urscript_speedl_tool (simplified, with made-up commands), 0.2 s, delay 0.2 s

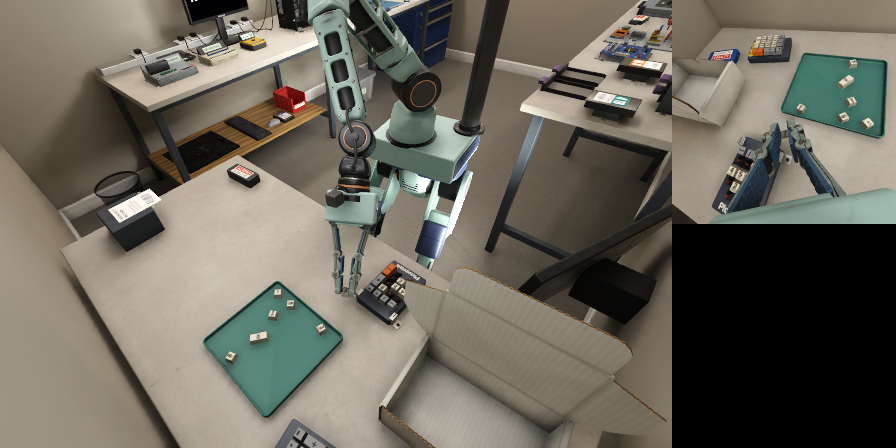R -17 560 401, -13 76 -64, -98 0 20, 14. Base. Camera 642, -5 70 71, 100 7 0

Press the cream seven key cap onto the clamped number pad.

speedl(in_tool([-0.067, -0.186, -0.032, -0.71, 0.00, 0.80]), a=5)
rq_move(241)
set_base([0.000, 0.000, 0.00])
